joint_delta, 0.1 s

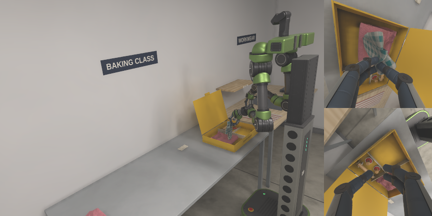R joints 16 -16 128 -2 -69 -160, 427 -296 264, 13 16 -98, -86 52 -3, 22, tips 0 -20 145, 12 20 146, -12 19 147. L joints -49 -25 117 -62 -55 -101, 394 44 217, 48 -9 -87, 87 13 47, 0, tips 0 5 145, 12 -6 148, -12 -6 147. Torso joints 817. Base. Camera -572 1654 1040, 73 -61 -32, -67 -74 -10

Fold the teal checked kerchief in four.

R498500501498500502501t500500500i500500500m500500500 L502499501500502500500t500477486i500521489m500519490 B501455500
